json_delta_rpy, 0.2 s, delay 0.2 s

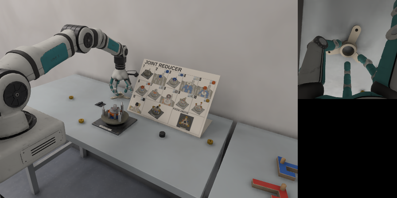R 778 154 35, 0 0 -100, -89 46 0, 54, tips 0 -35 147, 113 -36 129, 21 29 147, -21 28 147, -111 -36 131. Base. Camera -175 -571 565, 79 43 -43, 50 -86 5

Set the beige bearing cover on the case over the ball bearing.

{"arm": {"position": {"x": 0.3, "y": 0.2, "z": -4.6}, "grip": 0.28, "thumb": {"thumb_x": 0.0, "thumb_y": 6.1, "thumb_z": 0.0}, "middle": {"middle_x": -4.1, "middle_y": -5.1, "middle_z": 0.0}, "ring": {"ring_x": 3.4, "ring_y": -4.3, "ring_z": 0.0}}}
